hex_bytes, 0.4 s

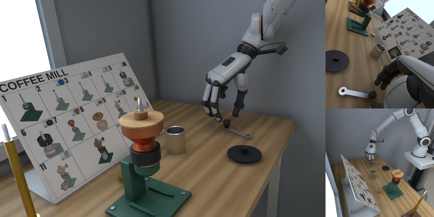R 184 330 800, 0 100 0, -96 0 -27, 43, tips 22 35 176, 34 99 178, 9 98 178, -14 57 94, -30 55 85. Base. Camera 1168, -3 35 94, 100 8 0

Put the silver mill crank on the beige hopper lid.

8357F6912800800800AF3800800800800800800800800800800800800800800800800800800
